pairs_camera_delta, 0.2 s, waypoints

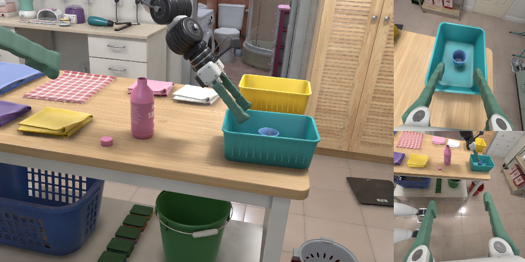R -240 -70 470, 30 31 90, 95 -16 -26, 124. L 124 -55 1019, 63 75 20, -19 40 -90, 78. Camera 1302, 5 -91 -41

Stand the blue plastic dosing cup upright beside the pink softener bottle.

R: position x=+0 y=+0 z=+0 rotation rx=+0.1 ry=-0.1 rz=+0.0 | L: position x=+25 y=+22 z=+5 rotation rx=+0.3 ry=-1.2 rz=-0.4
